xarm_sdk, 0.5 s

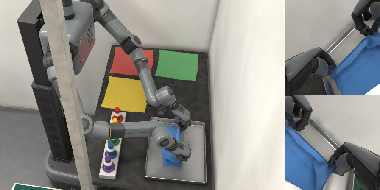R 663 -286 49, 0 -1 -100, 96 29 0, 0, tips 17 41 122, 24 55 124, 6 51 124, -14 43 56. L 637 -102 48, -1 -1 -100, -100 6 1, 0, tips 15 -51 120, 25 -60 126, 6 -57 122, -14 -43 56. Base. Camera 650 -1233 1492, -13 66 -74, 98 22 2
right.set_servo_cartesian([662.8, -286.1, 48.7, 179.9, 0.4, 106.9])
right.set_gripper_position(0)
right.move_thumb(17.4, 40.7, 121.9)
right.move_index(24.2, 55.0, 123.8)
right.move_middle(5.6, 50.8, 123.9)
right.move_ring(-13.6, 42.8, 56.1)
left.set_servo_cartesian([637.5, -101.6, 47.6, 179.4, -0.4, -93.3])
left.set_gripper_position(0)
left.move_thumb(15.5, -51.0, 120.0)
left.move_index(24.7, -60.1, 125.7)
left.move_middle(5.6, -56.6, 121.6)
left.move_ring(-13.6, -42.7, 56.0)
base.move(0.0, 0.0, 0.0)

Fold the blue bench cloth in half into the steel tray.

right.set_servo_cartesian([667.7, -285.6, 30.3, 179.8, 0.5, 106.9])
right.move_thumb(20.3, 62.2, 112.2)
right.move_index(23.3, 43.3, 118.9)
right.move_middle(5.6, 38.8, 117.2)
right.move_ring(-13.4, 42.3, 56.1)
left.set_servo_cartesian([641.8, -100.6, 28.8, 179.6, -0.4, -93.3])
left.move_thumb(20.0, -67.4, 111.5)
left.move_index(22.8, -42.6, 118.7)
left.move_middle(5.6, -52.5, 119.7)
left.move_ring(-13.4, -42.5, 56.1)
